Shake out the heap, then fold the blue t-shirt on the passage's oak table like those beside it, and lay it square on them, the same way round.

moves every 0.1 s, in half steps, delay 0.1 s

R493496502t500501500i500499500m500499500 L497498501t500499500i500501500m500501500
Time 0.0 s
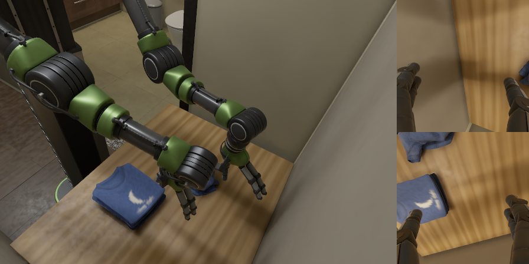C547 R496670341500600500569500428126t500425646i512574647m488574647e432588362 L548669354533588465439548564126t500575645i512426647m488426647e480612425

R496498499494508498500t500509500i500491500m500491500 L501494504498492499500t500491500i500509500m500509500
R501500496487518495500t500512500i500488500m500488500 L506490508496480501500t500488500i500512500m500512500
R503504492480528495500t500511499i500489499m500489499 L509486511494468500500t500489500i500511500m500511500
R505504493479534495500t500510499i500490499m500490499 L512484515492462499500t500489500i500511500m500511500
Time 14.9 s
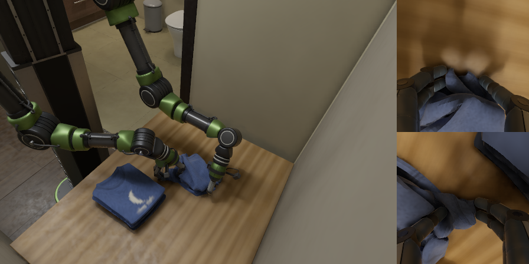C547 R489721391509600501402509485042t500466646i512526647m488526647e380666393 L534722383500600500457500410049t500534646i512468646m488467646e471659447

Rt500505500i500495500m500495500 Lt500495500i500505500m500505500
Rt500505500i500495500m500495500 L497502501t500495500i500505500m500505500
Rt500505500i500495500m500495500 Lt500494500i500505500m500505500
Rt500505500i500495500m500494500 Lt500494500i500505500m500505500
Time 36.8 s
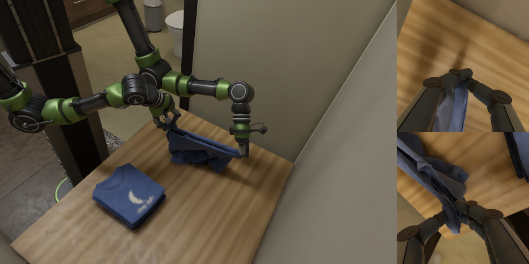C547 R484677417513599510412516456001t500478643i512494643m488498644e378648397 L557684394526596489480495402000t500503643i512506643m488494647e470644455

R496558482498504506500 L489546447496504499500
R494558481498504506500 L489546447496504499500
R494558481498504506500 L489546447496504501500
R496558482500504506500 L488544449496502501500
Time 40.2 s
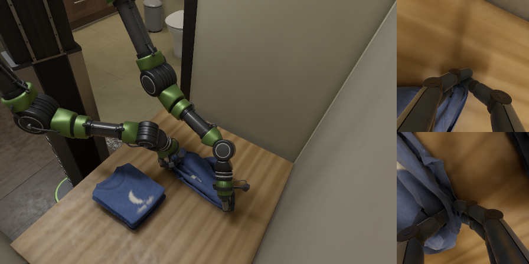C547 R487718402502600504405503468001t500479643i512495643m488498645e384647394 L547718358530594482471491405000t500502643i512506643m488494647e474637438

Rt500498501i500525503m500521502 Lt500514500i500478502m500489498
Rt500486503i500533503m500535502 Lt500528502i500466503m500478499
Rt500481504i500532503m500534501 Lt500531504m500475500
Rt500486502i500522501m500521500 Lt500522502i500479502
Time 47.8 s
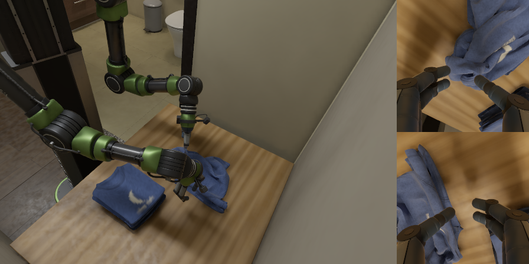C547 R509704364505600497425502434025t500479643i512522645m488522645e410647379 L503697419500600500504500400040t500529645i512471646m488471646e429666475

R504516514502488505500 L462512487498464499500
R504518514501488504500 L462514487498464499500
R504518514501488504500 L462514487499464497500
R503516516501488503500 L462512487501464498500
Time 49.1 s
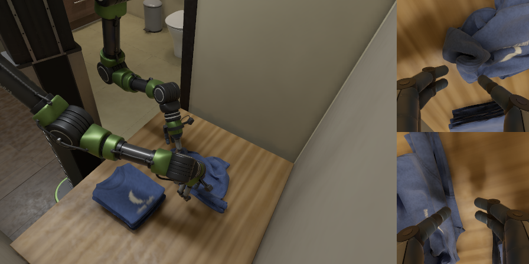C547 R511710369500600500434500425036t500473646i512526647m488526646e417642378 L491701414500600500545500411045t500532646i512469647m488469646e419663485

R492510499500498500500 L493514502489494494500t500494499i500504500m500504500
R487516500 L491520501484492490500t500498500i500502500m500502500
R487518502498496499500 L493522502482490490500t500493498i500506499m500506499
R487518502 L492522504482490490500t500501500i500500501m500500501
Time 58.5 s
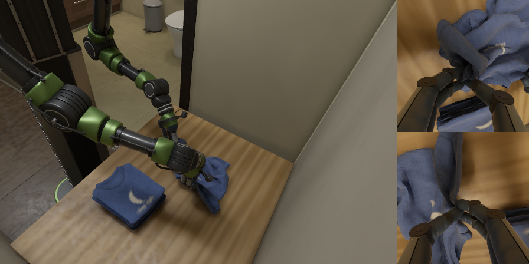C547 R511703374500600500437500422000t500492644i512500646m488502646e418623380 L490698414514597479554475419000t500508646i512496647m488496647e407640496

R497444501e503442499 L497444501e501444498
R497444501e503442499 L498444499e503446499
R497444501e503442499 L498444499e503446499
R498442499e503442499 L498444499e503446499
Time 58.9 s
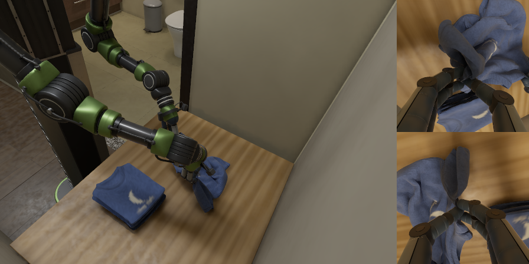C547 R511692374500600500437500422000t500492644i512500646m488502646e418612380 L490687414514597479554475419000t500508646i512496647m488496647e407629496

R496444499e503442499 L496444501e502446501
R496450499e505440498 L496452501e503446499
R496464501e507444498 L496464501e503452499
R497478501 L497478501
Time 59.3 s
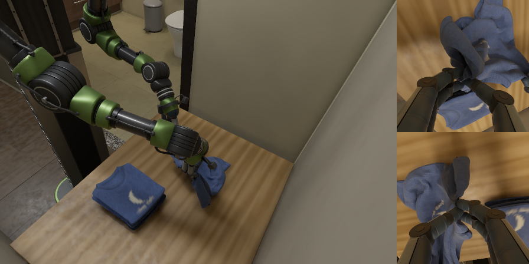C547 R511685374500600500437500422000t500492644i512500646m488502646e419605380 L490680414514597479554475419000t500508646i512496647m488496647e407622496

hold
hold
hold
hold
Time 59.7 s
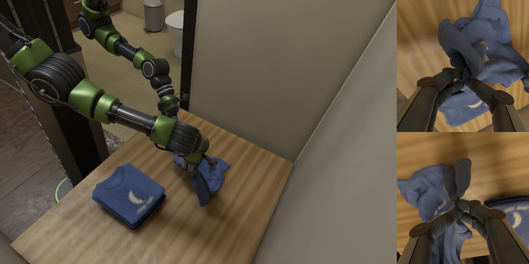C547 R511682374500600500437500422000t500492644i512500646m488502646e419600379 L490677414514597479554475419000t500508646i512496647m488496647e407618496

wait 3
R496494501 L499496502
R495474502501506498500 L507478509503502499500
R492452506499510497500 L519456517
R489434507499514496500 L528438522505504498500
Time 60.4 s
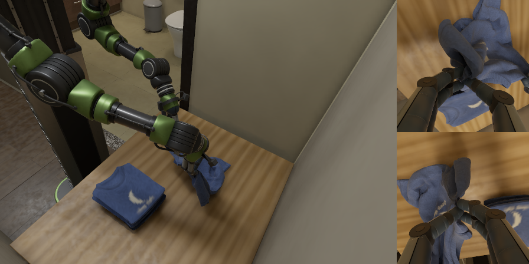C547 R510680374500600500436500423000t500492644i512500646m488502646e417603380 L491676415514597480553476419000t500508646i512496647m488496647e406618495

R487426508498516495500 L533432526507506498500
R487424508498516495500 L533430526508506496500
R489424509498516495500 L534430524508506496500
R490426509498516495500 L535430523508506496500
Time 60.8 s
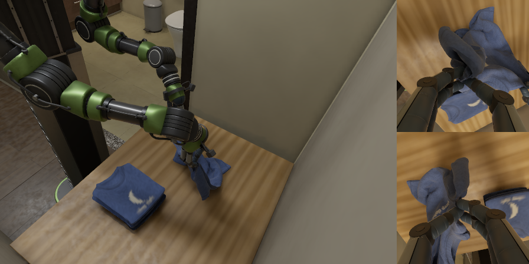C547 R509670375503600499431501428000t500492644i512500646m488502646e411607382 L496666418514597482551477417000t500508646i512496647m488496647e406619490

R490426509498516495500 L537430521508506496500
R491424507498516495500 L535430521507506498500
R491424507499516496500 L535430521507506498500
R491424507499516496500 L534428518507504498500
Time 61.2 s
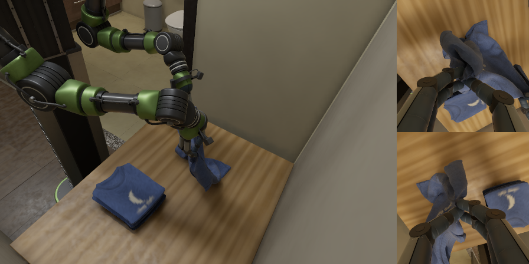C547 R508658376506600497424502435000t500492644i512500646m488502646e407611384 L502655422516598485548480415000t500508646i512496647m488496647e409621485

R491426507499516496500 L532428517508504496500
R489426507498516495500 L533428516508504496500
R492426506498516495500 L533430516505506498500
R492424506498514495500 L531430513503506497500
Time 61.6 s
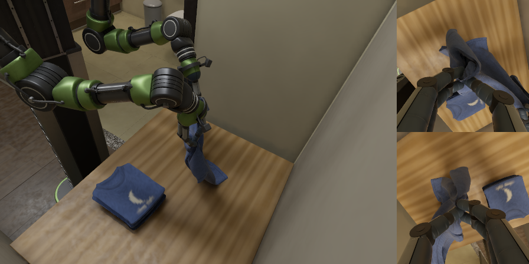C547 R507646377508600496419504442000t500492644i512500646m488502646e406612385 L508644425517598489545482413000t500508646i512496647m488496647e417624479

R494424506499514496500 L532430511
R494424506499512496500 L533428509501504498500
R494424506499512496500 L533428507501506498500
R493424508499512496500 L533428507501506498500
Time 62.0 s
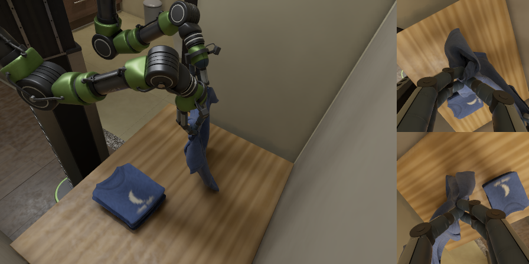C547 R507633378511599494414506449000t500492644i512500646m488501646e407611386 L514631427518598489542482411000t500508646i512496647m488496647e430626473

R495424509499512496500 L534428505501506498500
R495424509499512496500 L535428504501504496500
R497424508498512495500 L537426502499504496500
R497424508498512495500 L536426500499504497500
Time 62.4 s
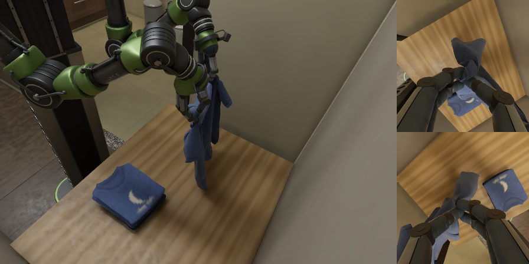C547 R506622379513599493412508454000t500492644i512500646m488501646e409610387 L520621428519598489539482410000t500508646i512496647m488496647e440626469

R497426508499512496500 L537426498499506497500
R497424508499512496500 L537428496
R497424508499514496500 L538428494501504498500
R497424509499514496500 L536428493501504496500
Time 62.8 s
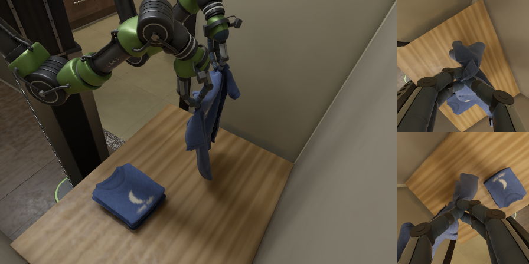C547 R506610381515599492409510460000t500493644i512500646m488501646e412607387 L526610427520597488537481409000t500508646i512496647m488496647e455624465

R497428509499512496500 L534430493501506496500
R495448507 L523448495
R497470503499504497500
hold
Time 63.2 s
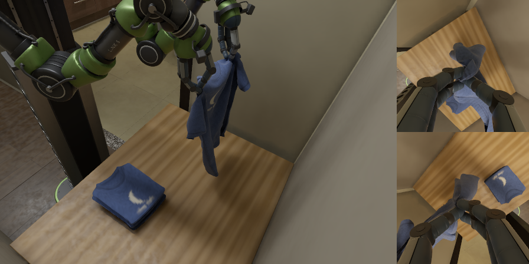C547 R507598382517598490407513467000t500493644i512500646m488501646e417604388 L533598426521597488534481408000t500508646i512496647m488496647e470620462

hold
hold
hold
hold
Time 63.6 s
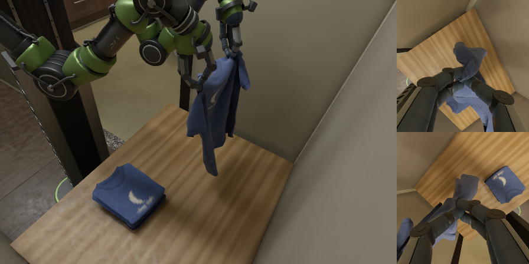C547 R507597382517598490407513467000t500493644i512500646m488501646e417604388 L533598426521597488533481408000t500508646i512496647m488496647e470619461

hold
hold
hold
hold
